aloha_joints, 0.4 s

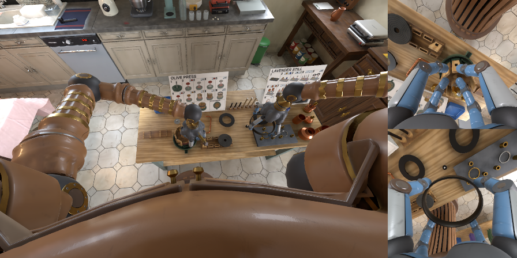R joints 80 105 -131 129 74 -49 -146, 421 -463 1022, 0 0 -100, -96 -27 0, 140, tips 0 -79 180, 79 0 179, 0 80 179, -80 0 179. L joints 21 73 -115 124 61 -80 93, 396 -36 972, 0 0 -100, -96 27 0, 33, tips 0 27 178, 27 0 179, 0 -26 178, -26 0 179. Torso joints 520. Base. Camera 97 -9 1742, 42 -4 -91, -11 -99 0
[0.372, 1.272, -2.014, 2.160, 1.062, -1.389, 1.628, 0.17, 0.000, 0.027, 0.178, 0.027, 0.000, 0.179, 0.000, -0.026, 0.178, -0.026, 0.000, 0.179, 1.393, 1.826, -2.287, 2.253, 1.292, -0.860, -2.544, 0.72, 0.000, -0.079, 0.180, 0.079, 0.000, 0.179, 0.000, 0.080, 0.179, -0.080, 0.000, 0.179, 0.520, 0.000, 0.000, 0.000]

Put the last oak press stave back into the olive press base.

[0.238, 1.283, -1.993, 2.100, 1.097, -1.373, 1.419, 0.17, 0.000, 0.027, 0.178, 0.027, 0.000, 0.179, 0.000, -0.027, 0.178, -0.027, 0.000, 0.179, 1.393, 1.828, -2.286, 2.256, 1.292, -0.860, -2.542, 0.64, -0.001, -0.061, 0.179, 0.045, 0.003, 0.175, -0.002, 0.043, 0.174, -0.043, 0.003, 0.174, 0.520, 0.000, 0.000, 0.000]
